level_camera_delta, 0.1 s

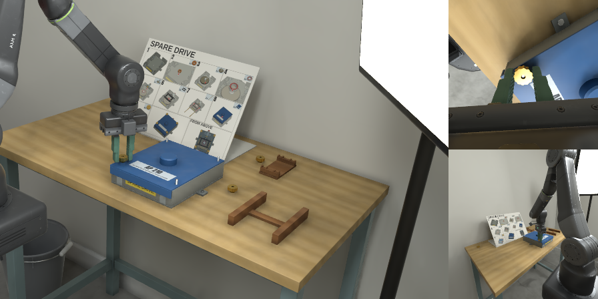R -205 646 1351, -1 100 1, 87 0 50, 26. Base. Camera 716, 4 41 91, 100 -9 0

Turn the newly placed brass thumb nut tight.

R500500499499555501475 B500500500
